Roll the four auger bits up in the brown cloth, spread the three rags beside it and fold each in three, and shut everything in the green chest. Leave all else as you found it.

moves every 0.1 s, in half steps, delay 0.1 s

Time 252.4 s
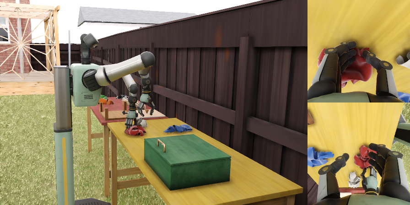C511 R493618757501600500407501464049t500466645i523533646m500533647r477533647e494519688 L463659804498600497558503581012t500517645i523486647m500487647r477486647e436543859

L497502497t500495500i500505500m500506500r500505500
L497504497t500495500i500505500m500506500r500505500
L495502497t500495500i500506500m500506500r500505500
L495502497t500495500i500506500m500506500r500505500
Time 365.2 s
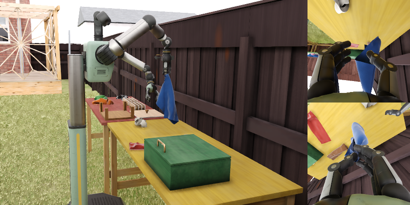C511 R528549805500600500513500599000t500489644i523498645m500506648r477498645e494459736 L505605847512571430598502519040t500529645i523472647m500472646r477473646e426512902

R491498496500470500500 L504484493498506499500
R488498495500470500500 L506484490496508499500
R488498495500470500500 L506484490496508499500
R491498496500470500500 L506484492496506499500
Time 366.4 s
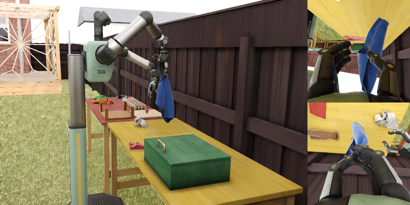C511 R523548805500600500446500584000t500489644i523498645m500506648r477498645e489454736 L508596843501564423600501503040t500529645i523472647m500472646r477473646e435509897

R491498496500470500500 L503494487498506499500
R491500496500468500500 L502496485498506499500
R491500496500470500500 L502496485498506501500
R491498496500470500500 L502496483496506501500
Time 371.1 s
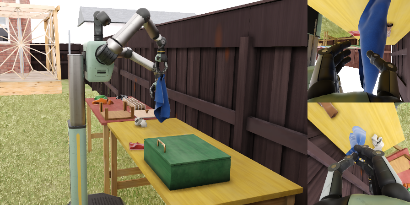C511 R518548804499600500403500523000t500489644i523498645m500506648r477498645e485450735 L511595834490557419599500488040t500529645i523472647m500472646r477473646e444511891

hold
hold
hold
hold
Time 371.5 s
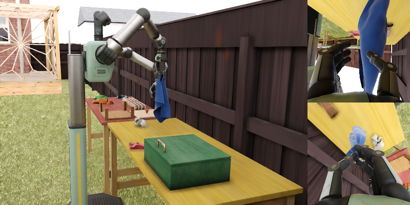C511 R518548804499600500403500523000t500489644i523498645m500506648r477498645e485450735 L511595834490557419599500488040t500529645i523472647m500472646r477473646e444511891

hold
hold
hold
hold
hold
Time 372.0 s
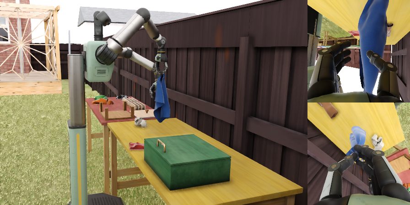C511 R518548804499600500403500523000t500489644i523498645m500506648r477498645e485450735 L511595834490557419599500488040t500529645i523472647m500472646r477473646e444511891

hold
hold
hold
hold
hold
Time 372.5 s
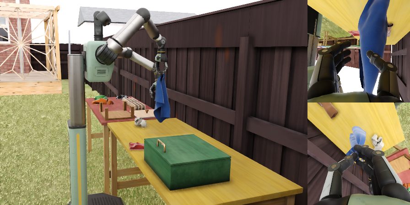C511 R518548804499600500403500523000t500489644i523498645m500506648r477498645e485450735 L511595834490557419599500488040t500529645i523472647m500472646r477473646e444511891

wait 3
Lt500499500i500501500
R499498496500508500500 L494500491500496500500t500496500i500505500m500503500r500503500
R499498496500516500500 L489500488500492500500t500495500i500506500m500505500r500504500
R497498497502520499500 L486500487498490501500t500495500r500504500
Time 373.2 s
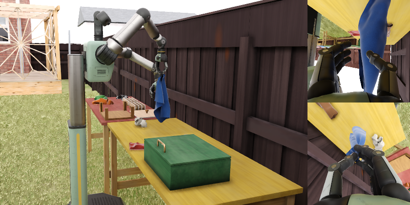C511 R518548804499600500404499528000t500489644i523498645m500506648r477498645e485450735 L510596833492557418600500491036t500527645i523476647m500474646r477475646e442512893

R497498497502520499500 L486500487498490501500t500499499i500501499m500499500r500499500
R497498497500518500500 L486500485498490501500t500496499i500503499m500501500r500501500
R499498496500518500500 L486500487500490500500t500499500i500501500
R499500496500520500500 L488502487499490498500t500499500m500501500r500501500
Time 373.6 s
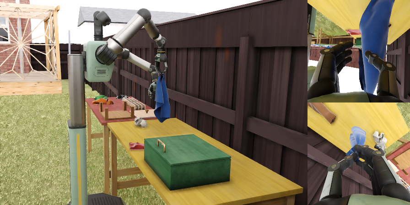C511 R518548804500600500409500542000t500489644i523498645m500506648r477498645e487451735 L507596830498556417600500498031t500524644i523479646m500476646r477476646e436514897

R497500497500520500500 L488502487498490499500t500496499i500502500m500502500r500502500
R497498497500520500500 L486500487498490501500t500493498i500504499m500504499r500503499
R499498496499520498500 L486500487500490500500t500493498i500503499r500503499
R499498496499518498500 L488500485500490500500t500503501i500498500m500501500r500501500
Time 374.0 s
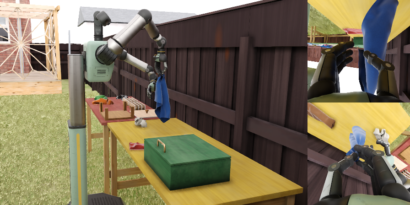C511 R518548804500600500417500555000t500489644i523498645m500506648r477498645e488452734 L505597828505555417600500506023t500519643i523481646m500479646r477478646e431517900

R497498497500518500500 L488500487498490501500m500499501
R497498497502520499500 L490500486498492501500t500505502r500499501
R499500496502520499500 L492500486498492499500
R499500496500518500500 L496498485499490498500
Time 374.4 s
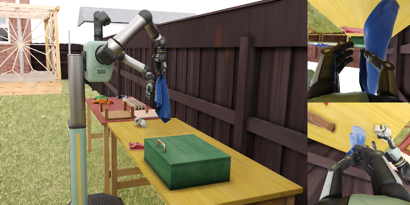C511 R518548804500600500426500567000t500489644i523498645m500506648r477498645e489453734 L504597825510554417599500512028t500523645i523479646m500478647r477478646e426519902

R499498496500518500500 L496498486500490500500
R497498497500520500500 L498498486498492501500
R497498497500520500500 L500500484498492501500
R499498496500520500500 L500500484500492500500
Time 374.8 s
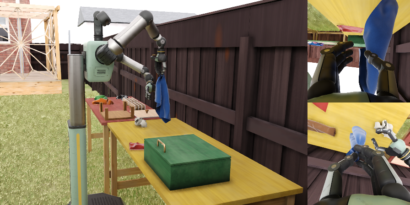C511 R518548804500600500436500577000t500489644i523498645m500506648r477498645e490454734 L504597823516553417598500519028t500523645i523478646m500478647r477478646e424520902

R499498496502518499500 L498498486500492500500
R497500497502510499500
L498498494
R497498497
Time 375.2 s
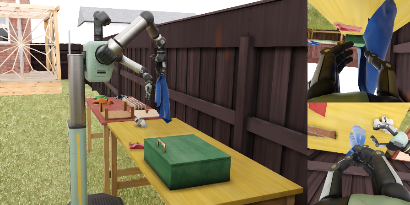C511 R518548804500600500443500582000t500489644i523498645m500506648r477498645e491454733 L504597821519553418597500523028t500523645i523478646m500478647r477478646e422521903

hold
hold
hold
hold
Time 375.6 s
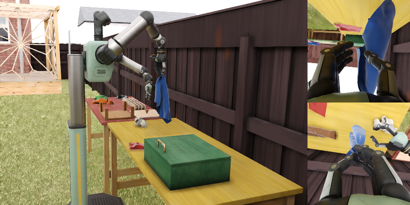C511 R518548804500600500443500582000t500489644i523498645m500506648r477498645e491454733 L504597821519553418597500523028t500523645i523478646m500478647r477478646e423521903

hold
hold
hold
hold
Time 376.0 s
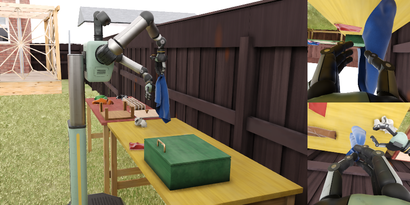C511 R518548804500600500443500582000t500489644i523498645m500506648r477498645e491454733 L504597821519553418597500523028t500523645i523478646m500478647r477478646e423521903

hold
hold
hold
hold
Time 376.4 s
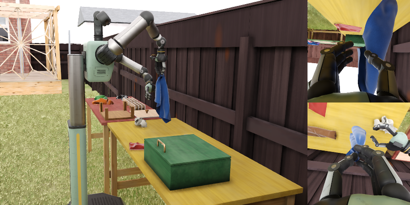C511 R518548804500600500443500582000t500489644i523498645m500506648r477498645e491454733 L504597821519553417597500523028t500523645i523478646m500478647r477478646e423521903

hold
hold
hold
hold
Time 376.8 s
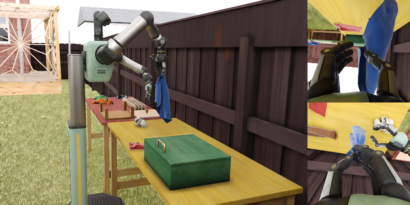C511 R518548804500600500443500582000t500489644i523498645m500506648r477498645e491454733 L504597821519553418597500523028t500523645i523478646m500478647r477478646e423521903

hold
hold
hold
hold
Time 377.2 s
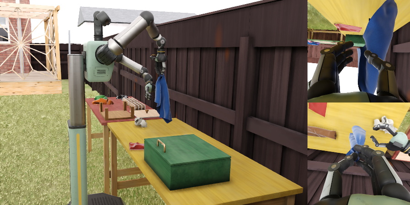C511 R518548804500600500443500582000t500489644i523498645m500506648r477498645e491454733 L504597821519553418597500523028t500523645i523478646m500478647r477478646e423521903

hold
hold
hold
L501498487
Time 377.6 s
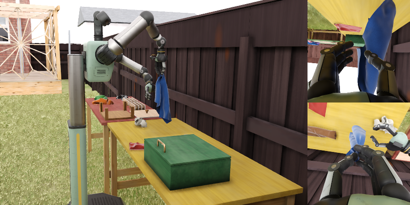C511 R518548804500600500443500582000t500489644i523498645m500506648r477498645e491454733 L504597821519553418597500523028t500523645i523478646m500478647r477478646e423521903

L503498479
L504498474e519498493
L504498476
L504498476
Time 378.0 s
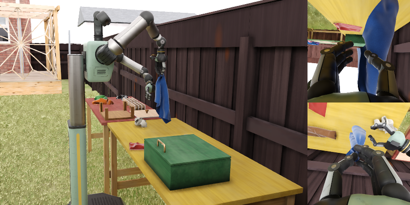C511 R518548804500600500443500582000t500489644i523498645m500506648r477498645e491455733 L505597817519553418597500523028t500523645i523478646m500478647r477478646e425521902

L504498474
L504498474
L502498477
L502498477
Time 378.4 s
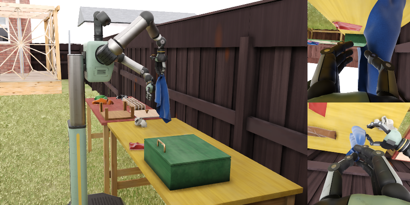C511 R518548804500600500443500582000t500489644i523498645m500506648r477498645e491454733 L506597812519553417597500523028t500523645i523478646m500478647r477478646e428522901

L504498474
L506498474
L505498478
L502498485
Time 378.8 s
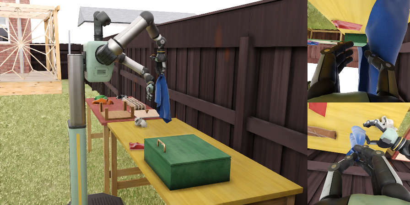C511 R518548804500600500443500582000t500489644i523498645m500506648r477498645e491454733 L507597808519553417597500522028t500523645i523478646m500478647r477478646e430523899

hold
hold
hold
hold
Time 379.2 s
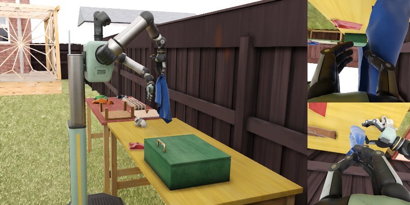C511 R518548804500600500443500582000t500489644i523498645m500506648r477498645e491454733 L507597807519553417597500523028t500523645i523478646m500478647r477478646e430523899

hold
hold
hold
hold
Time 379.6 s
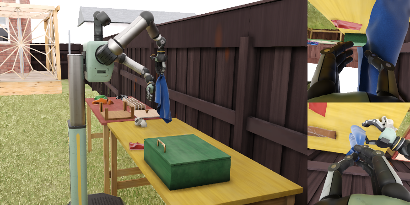C511 R518548804500600500443500582000t500489644i523498645m500506648r477498645e491454733 L507597807519553417597500523028t500523645i523478646m500478647r477478646e430523899

hold
Lt500497500i500501500m500503500r500502500
Lt500494500i500504500m500505500r500505500
Lm500505500
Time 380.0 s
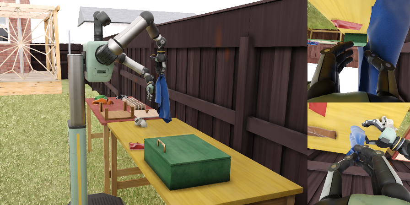C511 R518548804500600500443500582000t500489644i523498645m500506648r477498645e491454733 L507597807519553417597500523024t500521645i523479646m500480647r477479646e430523899

Lt500494500i500504500m500505500r500505500
Lt500494500i500504500m500505500r500505500
Lt500495500i500504500m500505500r500505500
Lt500495500i500504500m500505500r500505500
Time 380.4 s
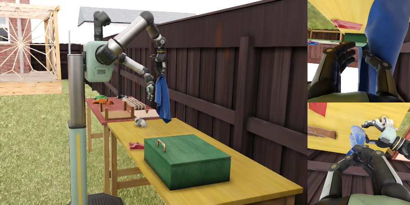C511 R518548804500600500443500582000t500489644i523498645m500506648r477498645e491454733 L507597807519553417597500523012t500515645i523484646m500486647r477485647e430523899

Lt500495500i500504500m500505500r500505500
Lt500495500i500504500m500505500r500505500
Lt500495500i500504500m500505500r500505500
Lt500495500i500504500m500506500r500505500
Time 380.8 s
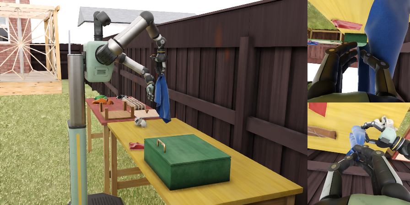C511 R518548804500600500443500582000t500489644i523498645m500506648r477498645e491454733 L507597807519553417597500523001t500510645i523489646m500491647r477491647e430523899

Lt500495500i500504500m500506500r500505500
Lt500494499i500504500m500507499r500505500
Lt500493499i500504500m500508499r500505500
Lt500497499i500505500m500504498r500505500
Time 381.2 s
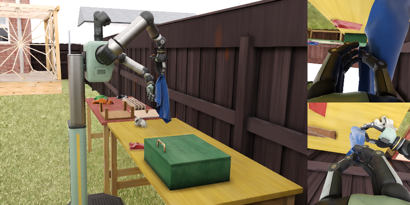C511 R518548804500600500443500582000t500489644i523498645m500506648r477498645e491454733 L507597807519553417597500523000t500509647i523493646m500492649r477496647e430523899

Li500505500
Li500505500
Lt500495498i500500499m500506498
Lt500492497i500501499m500508498r500502499
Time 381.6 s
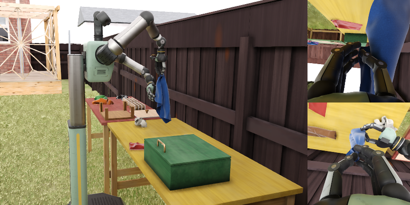C511 R518548804500600500443500582000t500489644i523498645m500506648r477498645e491454733 L507597807519553417597500523000t500509647i523497647m500491648r477499647e430523899

Lt500488495i500502498m500509496r500504498
Lm500510496
hold
Lm500510496
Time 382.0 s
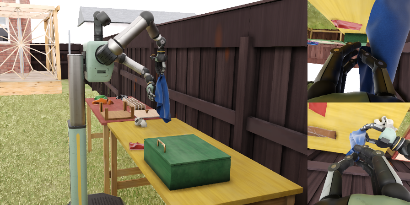C511 R518548804500600500443500582000t500489644i523498645m500506648r477498645e491454733 L507597807519553417597500523000t500508646i523497646m500491649r477501646e430523899

hold
hold
hold
hold
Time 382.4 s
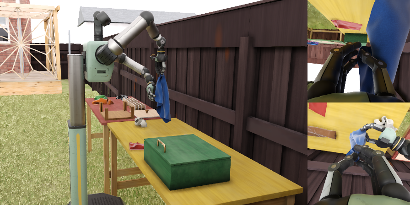C511 R518548804500600500443500582000t500489644i523498645m500506648r477498645e491454733 L507597807519553417597500523000t500508646i523497646m500491649r477502646e430523899

hold
hold
hold
hold
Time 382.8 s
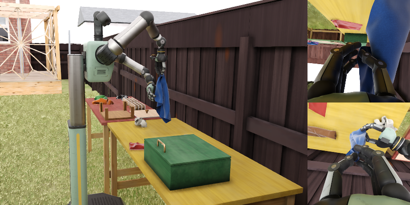C511 R518548804500600500443500582000t500489644i523498645m500506648r477498645e491454733 L507597807519553417597500523000t500508646i523497646m500491649r477502646e430523899

hold
R503498495499502498500 L501496504504498499500
R509498496501502498500 L505492511508498498500
R513498495501502498500 L506490515508498500500
R514500492501502498500e499500502 L508490514510498499500
R515500494503504495500 L510488514512498499500
